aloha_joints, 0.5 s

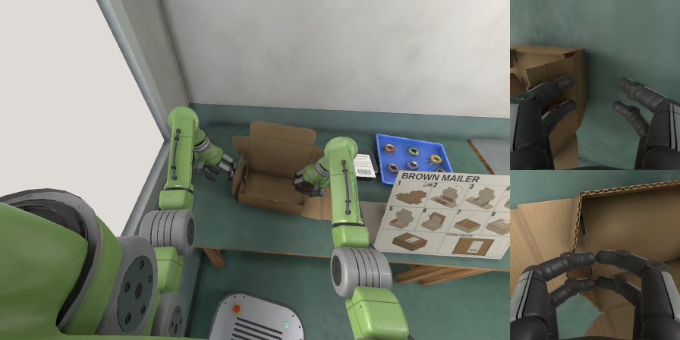R joints -11 3 53 48 57 -124 -30, 552 -49 838, 3 24 -97, 5 97 24, 0, tips 18 -6 127, 18 9 130, -18 9 130, -18 -8 127. L joints 18 -11 78 38 75 -141 -45, 503 251 889, 2 -34 -94, -4 94 -34, 54, tips 19 36 144, 18 -34 144, -18 -34 144, -18 34 144. Torso joints 689. Base. Camera 101 20 1527, 57 16 -80, 26 -96 0
[0.318, -0.194, 1.369, 0.667, 1.311, -2.468, -0.778, 0.43, 0.019, 0.036, 0.144, 0.018, -0.034, 0.144, -0.018, -0.034, 0.144, -0.018, 0.034, 0.144, -0.186, 0.056, 0.922, 0.836, 0.987, -2.156, -0.529, 0.00, 0.018, -0.006, 0.127, 0.018, 0.009, 0.130, -0.018, 0.009, 0.130, -0.018, -0.008, 0.127, 0.689, 0.000, 0.000, 0.000]

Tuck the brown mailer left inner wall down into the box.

[0.185, -0.245, 1.361, 0.716, 1.247, -2.371, -0.726, 0.24, 0.019, 0.024, 0.140, 0.018, -0.018, 0.137, -0.018, -0.017, 0.138, -0.018, 0.018, 0.138, -0.179, 0.059, 0.890, 0.831, 0.988, -2.123, -0.557, 0.01, 0.018, -0.009, 0.130, 0.018, 0.009, 0.131, -0.018, 0.009, 0.130, -0.018, -0.011, 0.130, 0.688, 0.000, 0.000, 0.000]
